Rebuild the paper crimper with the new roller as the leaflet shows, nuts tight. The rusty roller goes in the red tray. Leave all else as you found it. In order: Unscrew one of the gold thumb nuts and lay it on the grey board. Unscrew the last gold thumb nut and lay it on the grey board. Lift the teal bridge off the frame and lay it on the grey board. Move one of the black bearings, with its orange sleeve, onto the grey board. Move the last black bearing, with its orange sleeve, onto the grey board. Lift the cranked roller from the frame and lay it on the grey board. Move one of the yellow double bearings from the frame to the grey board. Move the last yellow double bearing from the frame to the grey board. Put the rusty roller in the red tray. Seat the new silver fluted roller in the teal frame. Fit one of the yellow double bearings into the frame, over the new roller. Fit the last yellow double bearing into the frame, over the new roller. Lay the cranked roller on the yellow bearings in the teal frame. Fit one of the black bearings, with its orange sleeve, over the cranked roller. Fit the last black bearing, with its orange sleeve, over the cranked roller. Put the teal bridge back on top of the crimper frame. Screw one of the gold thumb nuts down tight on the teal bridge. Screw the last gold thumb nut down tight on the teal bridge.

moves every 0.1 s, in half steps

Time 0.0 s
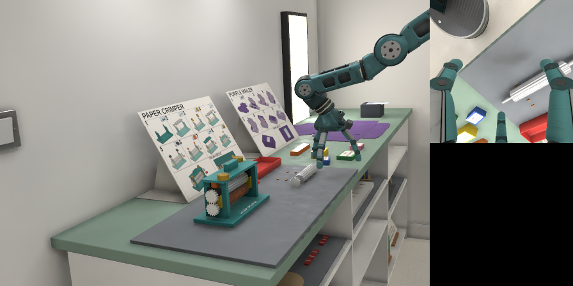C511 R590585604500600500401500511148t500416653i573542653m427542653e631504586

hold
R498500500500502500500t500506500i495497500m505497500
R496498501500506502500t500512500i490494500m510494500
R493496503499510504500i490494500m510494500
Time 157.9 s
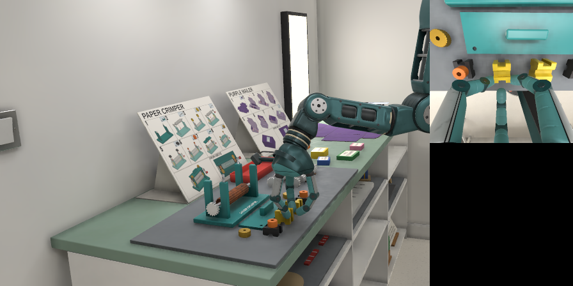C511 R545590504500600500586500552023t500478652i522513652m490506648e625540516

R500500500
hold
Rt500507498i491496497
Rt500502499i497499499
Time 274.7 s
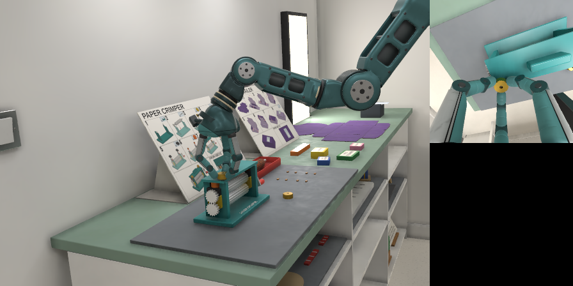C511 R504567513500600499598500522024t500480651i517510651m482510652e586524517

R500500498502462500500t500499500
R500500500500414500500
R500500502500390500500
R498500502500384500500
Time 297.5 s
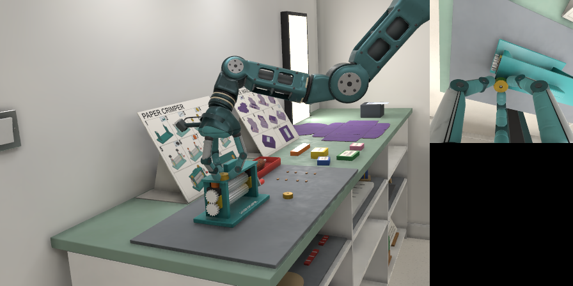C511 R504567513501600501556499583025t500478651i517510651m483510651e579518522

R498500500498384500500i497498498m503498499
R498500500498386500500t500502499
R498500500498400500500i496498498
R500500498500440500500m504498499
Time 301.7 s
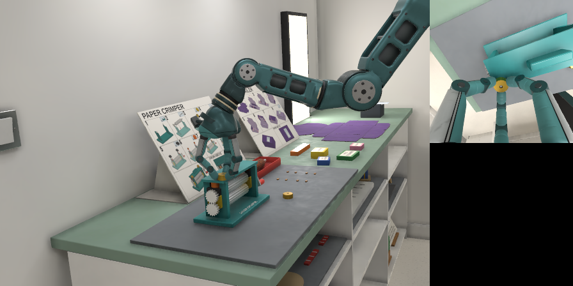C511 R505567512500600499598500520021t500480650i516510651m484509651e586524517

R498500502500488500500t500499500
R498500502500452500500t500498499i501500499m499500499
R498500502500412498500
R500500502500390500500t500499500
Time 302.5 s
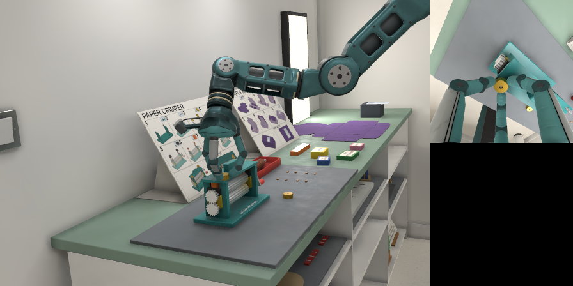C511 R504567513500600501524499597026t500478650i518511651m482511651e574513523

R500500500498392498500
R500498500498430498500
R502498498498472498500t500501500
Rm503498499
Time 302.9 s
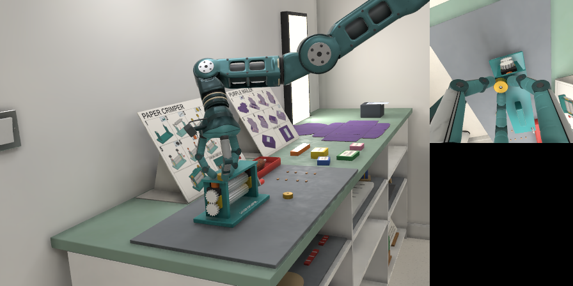C511 R504567513500600500473500596026t500479650i518511651m482511651e565501524

R502498500
R500500500500500500500t500495502i501501502m498501501
R500500500i499500502m497502501
R500500500500502500500
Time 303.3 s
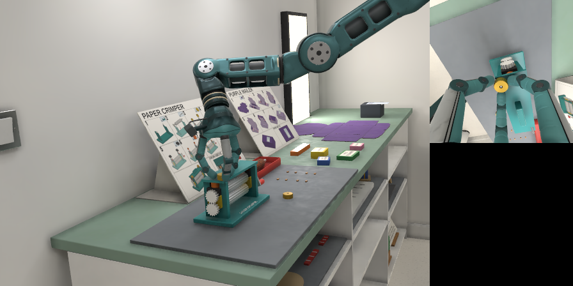C511 R504567513500600500473500596028t500477651i519511651m481511651e564501524

R500500500500504500500i497498501m498501501
R500500500500504500500i496498500
R502500500500504500500t500505499i494496497m505497498
R502500500t500517493i479488487m521488489
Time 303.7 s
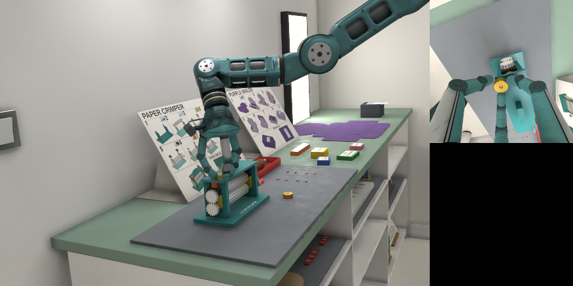C511 R504567513500600500476500597029t500475652i517510653m480512652e565502524

Rt500527486i468481475m532481478
Rt500526484i465480470m533481474
R502498498500504500500i466480472
R502498498500524500500t500524486
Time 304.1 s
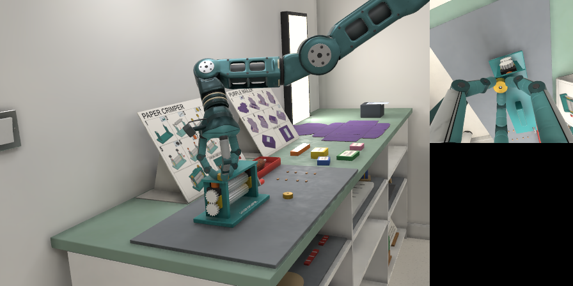C511 R504567513500600500477500597020t500481650i514508651m483510650e565502524

R502498498500548500500
R502498498500562500500i467481473
R502498498500566500500
R502498498500566500500
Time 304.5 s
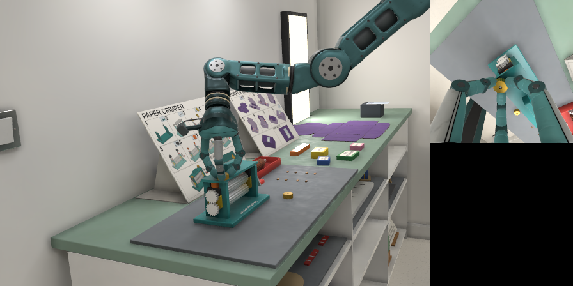C511 R504567513501600500515500599020t500481650i514508651m484510650e572511523

R502498498500566500500
R502498498500566502500
R502498498500566502500
R500498498500564500500
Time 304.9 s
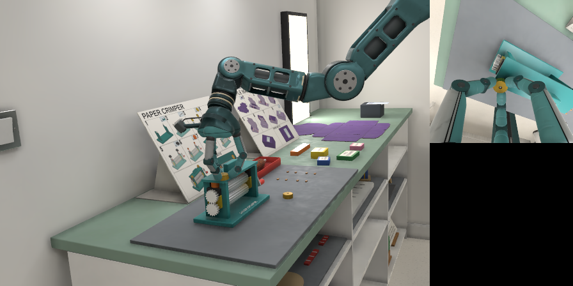C511 R504567513500600500558500582020t500481650i514508651m484510650e579519522

R501498496500564500500
R501496496500566502500
R501496496500566502500
R500498498500566500500
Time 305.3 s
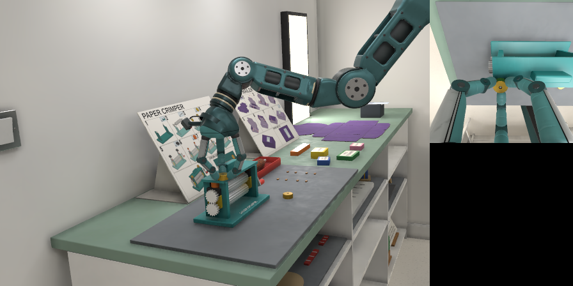C511 R504567513500600499588500547020t500481650i514508651m484510650e584523519

R498496498502560500500
R498496498502540502500
hold
hold
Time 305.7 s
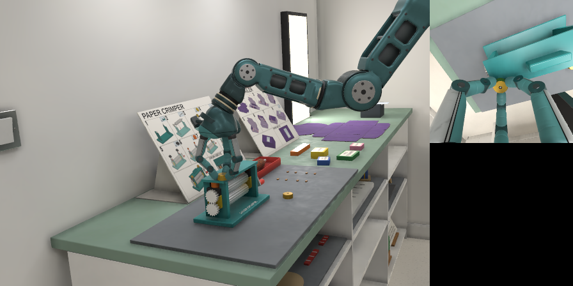C511 R504567513500600500598500520020t500481650i514508651m484510650e586524517

hold
Rt500513494i481490489m518490490
R498496498500498500500t500499500i499500500m501500500
R498498498500496500500i501500500m499500500
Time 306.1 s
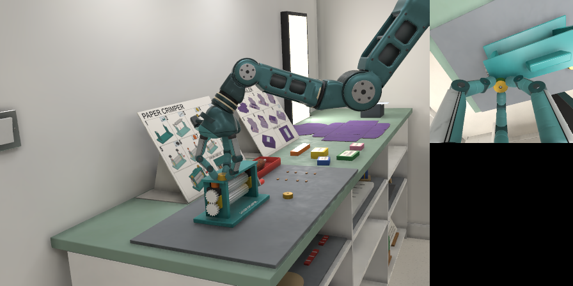C511 R504567513500600500598500521022t500480650i515509652m483510651e586524517

R498498498500490500500t500499500i501500500m499501500
R498500498500454500500t500499499i500500499
R500500500500414500500t500499500
R500500500500390500500
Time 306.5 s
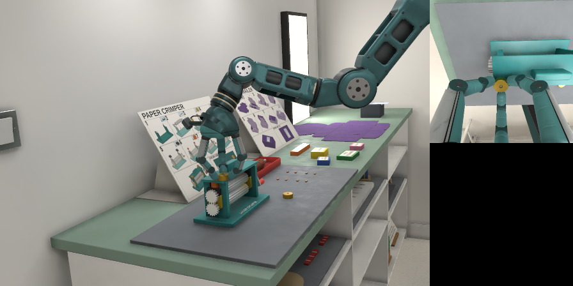C511 R505567513500600501581500558026t500478650i518510652m482511651e584523519

R498498500498386500500
R498500500498386500500i498499499
R498500500498386500500
R498500500500386500500
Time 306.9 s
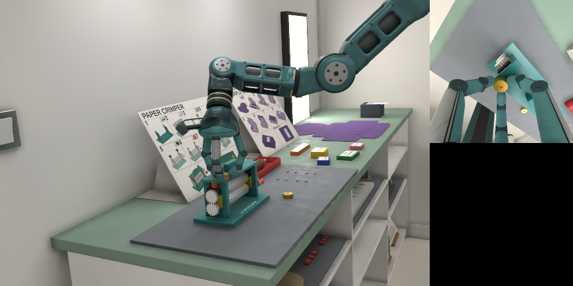C511 R504567513500600500513500599026t500477650i518510652m482511651e574513523

R498498500500394500500t500501500i497499499
R500498498498430500500i498499499
Rt500502499
Ri497499498
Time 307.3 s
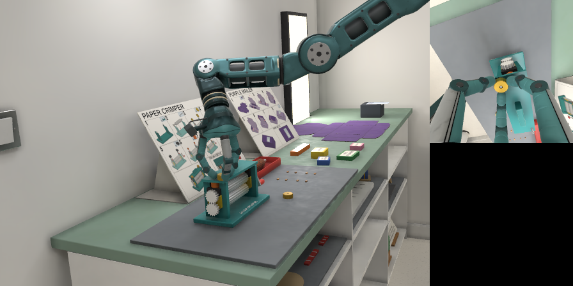C511 R504567513500600500473500596026t500479650i517510651m481511651e565501524

Rm500500499
Rt500495502i501500500m498501501
Rt500506498i487493494m512493495
R502498500500502500500t500518492i474485484m525485485
R502498500500504500500t500527485i465480473m534480475
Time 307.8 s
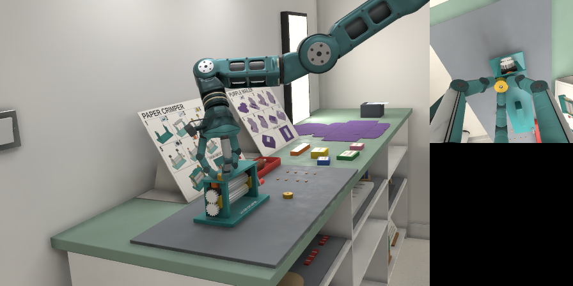C511 R504567513500600500473500596023t500479650i517510651m483510650e565502524

R502498500500504500500
Rt500521488i469482476m529483478
R500498500500502500500t500515493i475486484m523487486
Rt500514493m522488486
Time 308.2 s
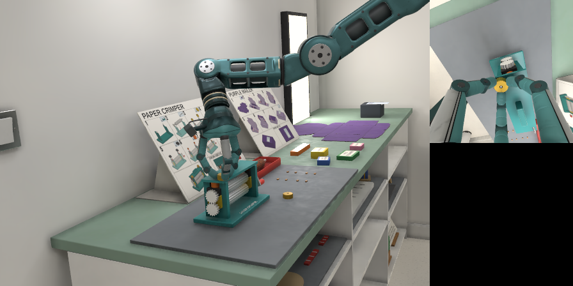C511 R504567513500600500475500597021t500481649i516509651m484509650e565502524

hold
hold
hold
R502498498
R502496498
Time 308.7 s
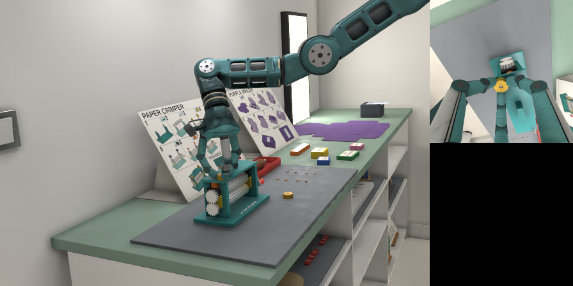C511 R504567513500600500476500597021t500481650i516509651m484509650e565502524

hold
Rt500518490i472484480m526486482
Rt500517491i473485481m525487483
Rt500516492i473485482m524487484
R502496498500514500500t500520489i469482477m529484479
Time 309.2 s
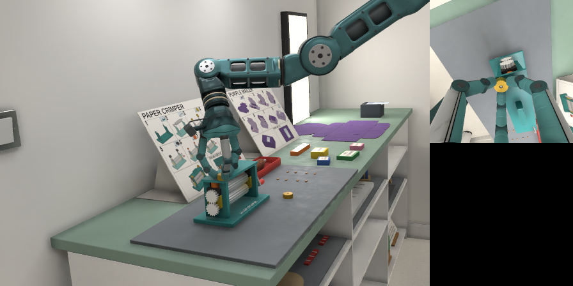C511 R504567513500600500476500597021t500481650i516509651m484509650e565502524

R502496498500538500500t500523487i466481473m532483476
R502496498500558500500i466481473m532483476
R502496498500564500500m532483476
R502496498500564500500i466481473m532483475
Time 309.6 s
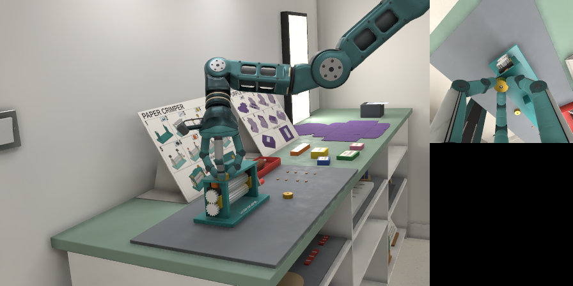C511 R504567513501600500515500599021t500481650i516509651m484509650e572510524

R502496498500566500500i466481473m532483475
R502496498500566500500i466481473m532483476
R502496498500566502500i466481473m532483476
R500496498500566502500i466481473m532483476
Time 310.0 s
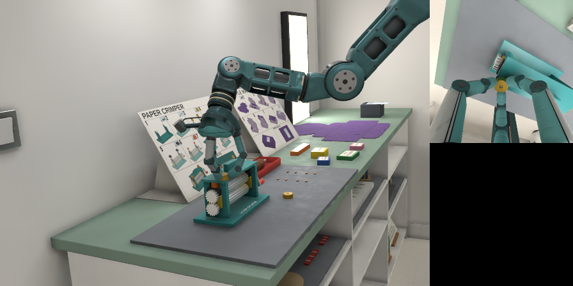C511 R504567513500600500557500582021t500481650i516509651m484509650e579518522

R500496498500566500500i466481473m532483476
R500496498500566500500i466481473m532483476
R500496498502564500500i466481473m532484476
R500496498502566500500i466481473m532484476
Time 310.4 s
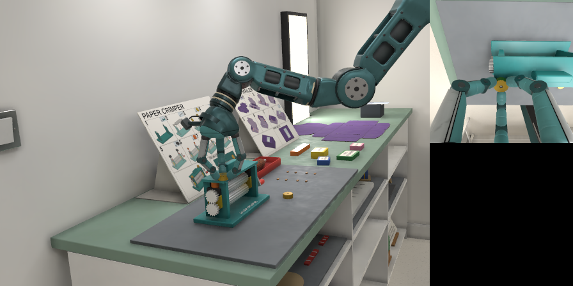C511 R504567513501600500588499548021t500481650i516509651m484509650e584522519

R500496498500566502500i466481473m532484476
R500496498500552502500i466481473m532484476
Ri466481473m532484476
R500496500502508500500i466481473m532484476
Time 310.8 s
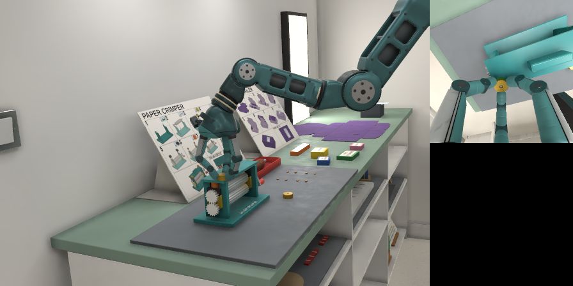C511 R504567513500600500598500521021t500481650i516509651m484509650e586524517

Ri466481473m532484476
Ri466481473m532484476
Rt500512494i481490489m518491490
Rt500499500i499500500m501500500
R500496500500498500500i501500500m499500500
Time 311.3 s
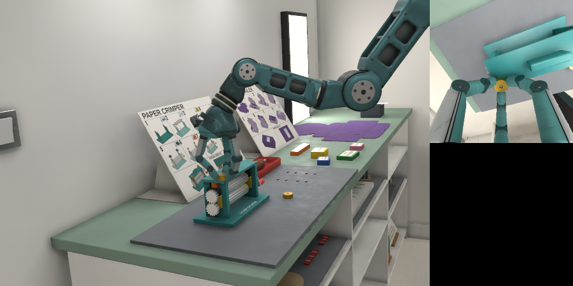C511 R504567513500600500598500521021t500481650i516509651m484509650e586524517

Rt500499500i501501500m499501500
R500500500500474500500
R500500500500432500500
R500500500500400500500
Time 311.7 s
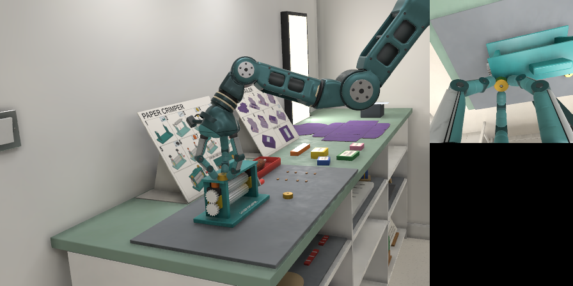C511 R504567512500600501591500542026t500479650i519511652m482510651e585523518

R500500500498388500500i499499499m501500499
R500500500498386500500t500500499
R498500502498386500500
R498500500500386500500
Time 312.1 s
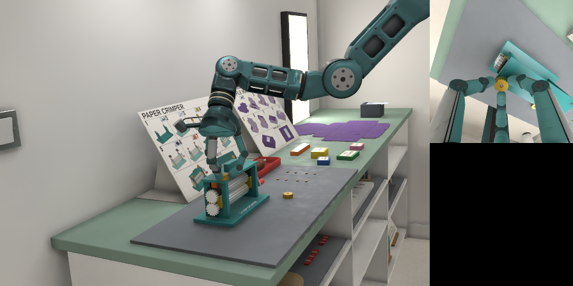C511 R504567513500600500533500594026t500478650i518511651m482510650e576515523

R498498500500386500500
R500498498498410500500
R500498498498452500500i498499499
Rt500501501
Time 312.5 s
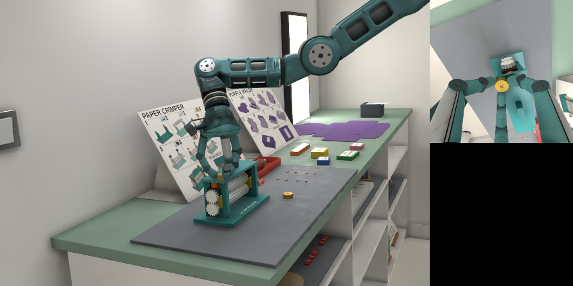C511 R504567512500600500473500596026t500478649i518511651m482511650e565502524

Rt500502501
Rt500502500
hold
Rm502499500
R500502502
hold
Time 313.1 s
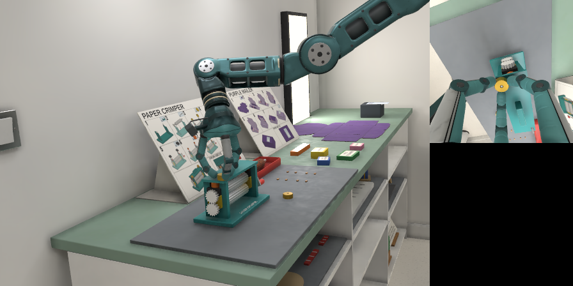C511 R504567512500600500473500596025t500479650i518510651m482510651e565502524

Rm502499499
hold
Rt500502499
Rt500499501i497498499m503498499
R500500500500502500500t500507498i487493494m513493494
Rt500515493i478487487m522487487
R498500500500504500500t500518491i477487485m523487485
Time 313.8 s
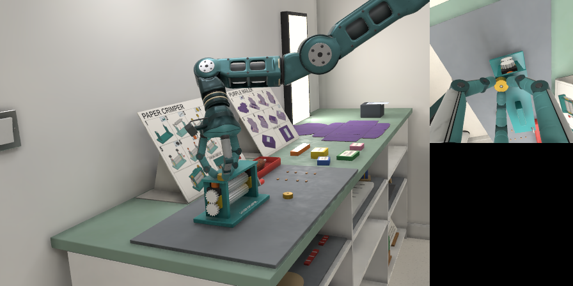C511 R504567513500600500473500596022t500480650i516509650m484509650e565502524

R500500500500504500500i478487486m522487486
R500500498500504500500
hold
Rm522487486
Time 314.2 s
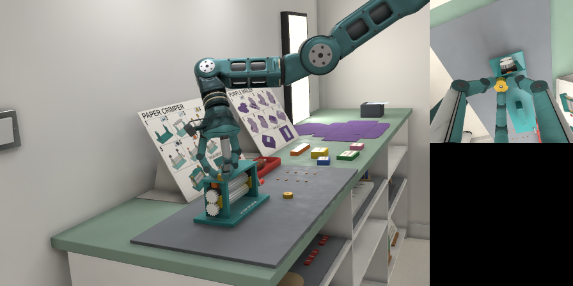C511 R504567513500600500476500597021t500480650i516509650m484509650e565502524

Rt500518491i477487485m524486484
Rt500521489i474485482m527484481
Rt500516492i479487487m522487486
R500500500500514500500m522486486
R500500500500538500500t500518491i477487486m524485485
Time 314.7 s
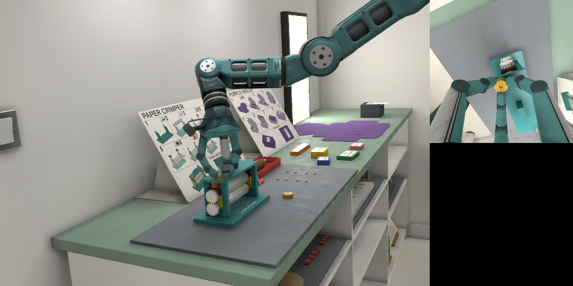C511 R504567513500600500482500598021t500481650i516509650m484509650e566503524

R500500500500558500500t500521489i474485482m527483481
R500500500500564500500t500523486i471483478m530482477
R500500500500564500500t500525485i470482476m531481475
R500500498500564500500i470482477m531481476
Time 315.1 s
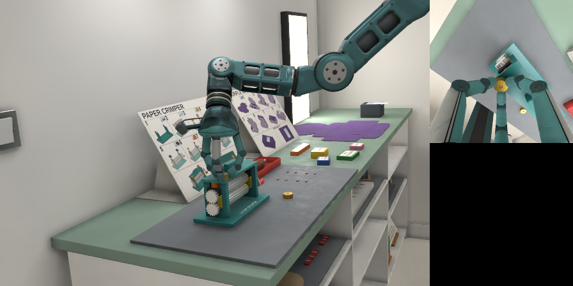C511 R504567513501600500526500596020t500481650i515509650m484509650e573512523

R500500498500564500500m531481475
R500500498500566500500m531481475
R500500498502566500500m531481475
R500500498502564500500m531481475
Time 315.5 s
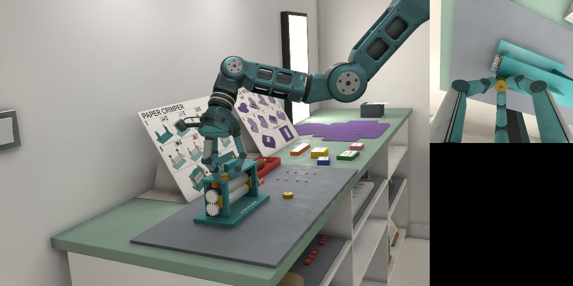C511 R504567513501600500567500575020t500481650i515509650m484509650e580519521

R500500498500566502500m531481475
R500500498500566502500m531480475
R500500498500566500500m531480476
R498500498500564500500m531480476
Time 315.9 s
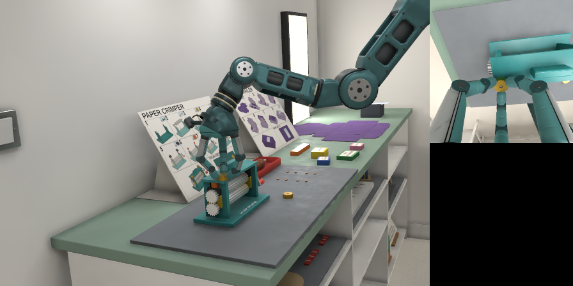C511 R504567513500600499593500537020t500481650i515509650m484509650e585523519

R498500498502552500500m531480475
R498500498502528500500m531480475
Rm531480475
Rm531480476
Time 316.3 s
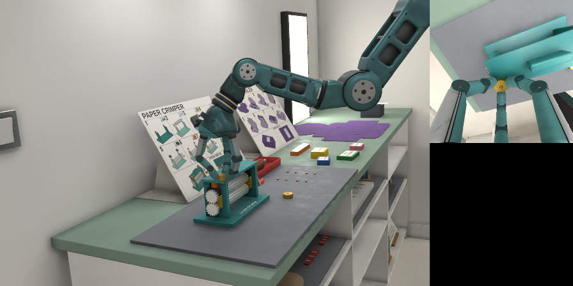C511 R504567513500600500598500521020t500481650i515509650m484509650e586524517

Rm531480476
Ri471482478m531480476
Rt500521488i474485482m527482480
Rt500509496i488493494m512492494
R498500500500498500500t500499500i500500501m500500501
Rt500499500i501500500m499500500
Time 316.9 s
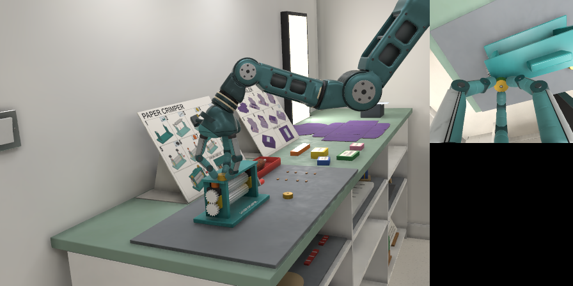C511 R504567513499600500598501521024t500479650i517510651m483510651e586524517

R500500500500494498500t500499500m499500500
R500502500500460498500i500500499m500500499
R500502500500418498500
R500502500500394500500
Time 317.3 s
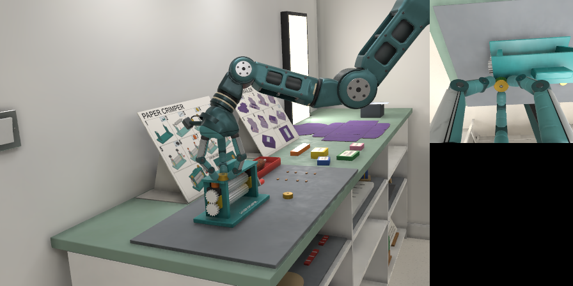C511 R504567512501600500583499555026t500478650i518511651m482510651e584523519

R498500502500388500500i498499499
R498500500498386500500t500501499
R498498500498386500500
R498498500498386500500i498499499
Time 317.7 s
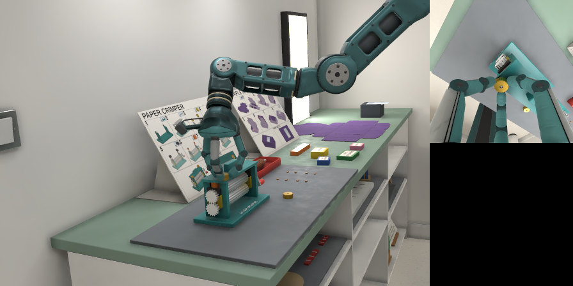C511 R504567513500600500517500599026t500479650i518510650m482511651e574514523

R500498500500388500500
R500498498498422500500i498499499
R502498498498466500500
Ri497498499
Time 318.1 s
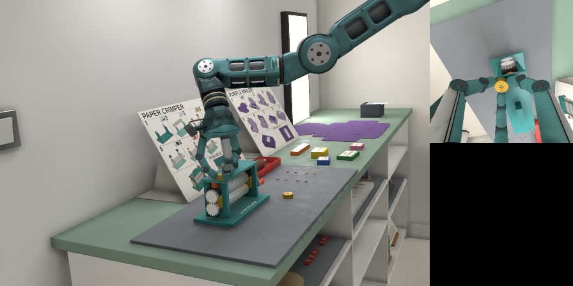C511 R504567512500600500472500596026t500479649i518510650m481511651e565501524

Rm502499499
R500500500t500495503i503501502m497502502
Rt500501503i504502502
R500500502500502500500t500504503i503502502
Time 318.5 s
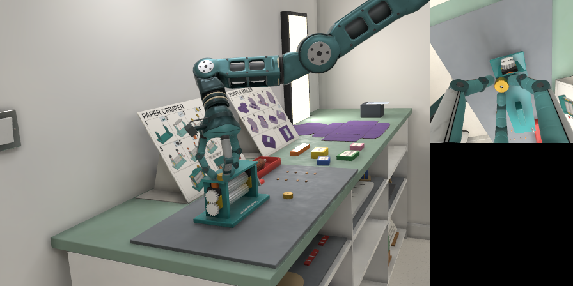C511 R504567512500600500473500596030t500478652i520512652m479512652e565501524

R500500502500504500500t500508497i488493495m512493495
R500500502500506500500t500519490i472484484m528484484
Rt500528481i462478471m538478471
Rt500526483i465480473m534481474
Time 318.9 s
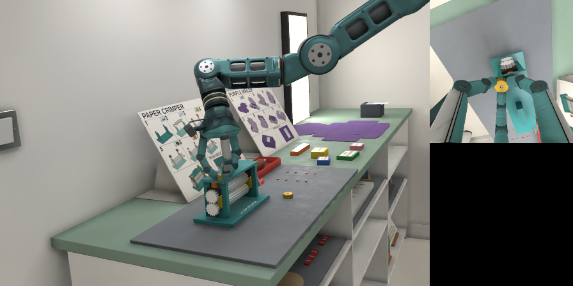C511 R504567512500600500475500597020t500482650i516510651m484509650e565502524

hold
hold
R500498502500526500500t500525485
R500498502500552500500
R500498502500566500500
